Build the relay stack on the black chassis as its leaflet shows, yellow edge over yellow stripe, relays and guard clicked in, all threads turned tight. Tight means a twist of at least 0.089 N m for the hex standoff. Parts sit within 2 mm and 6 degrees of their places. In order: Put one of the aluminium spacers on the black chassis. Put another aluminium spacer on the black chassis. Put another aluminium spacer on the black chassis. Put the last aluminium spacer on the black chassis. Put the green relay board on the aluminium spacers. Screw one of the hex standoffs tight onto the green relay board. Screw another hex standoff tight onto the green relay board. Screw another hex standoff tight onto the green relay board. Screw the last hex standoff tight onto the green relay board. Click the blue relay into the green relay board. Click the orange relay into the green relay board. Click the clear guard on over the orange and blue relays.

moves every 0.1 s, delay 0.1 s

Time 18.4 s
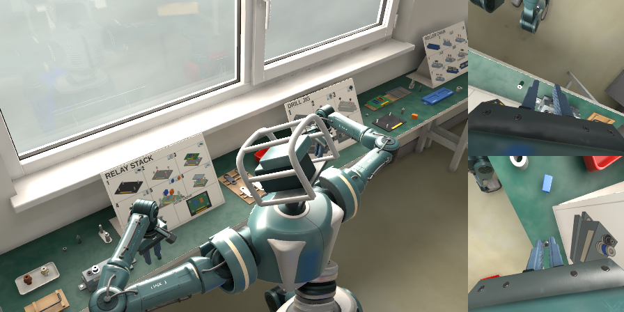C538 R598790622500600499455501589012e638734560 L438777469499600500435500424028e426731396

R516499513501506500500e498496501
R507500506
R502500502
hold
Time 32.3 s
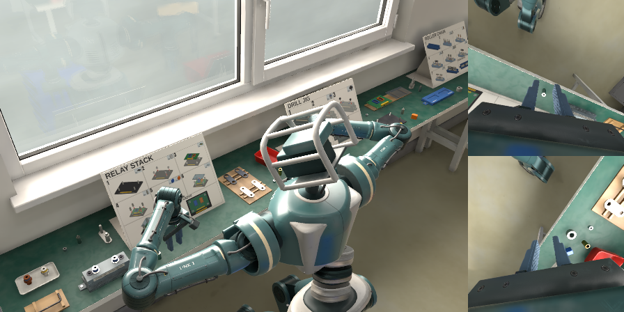C538 R576778579500600499401500513028e648732572 L450777481500600500436500423028e438730406

B501536501
B501534500
B501532500
B501530500
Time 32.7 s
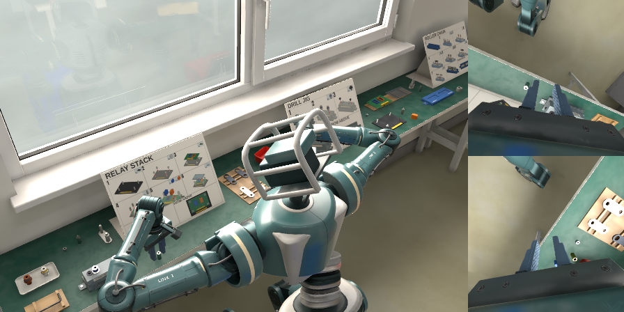C538 R564778570500600499401500513028e636732563 L438777471500600500436500423028e426730397

B501527500
B500524500
B500522501
B500520501
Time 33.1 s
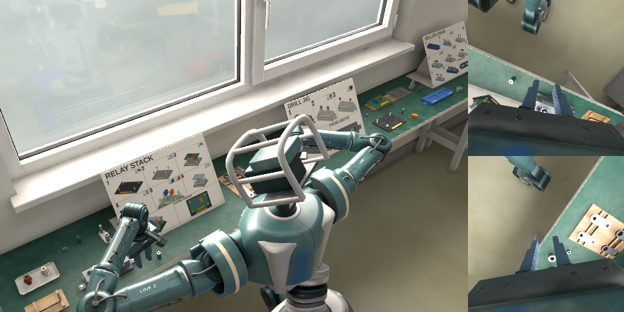C538 R555778563500600499401500513028e628732557 L429777464500600500436500423028e418730390

B501516500
B501513500
B500509500
B500506500
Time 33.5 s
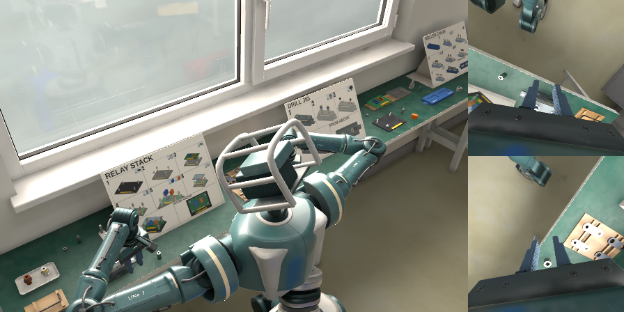C538 R549778560500600499401500513028e623732553 L424777460500600500436500423028e413730387

hold
hold
hold
hold
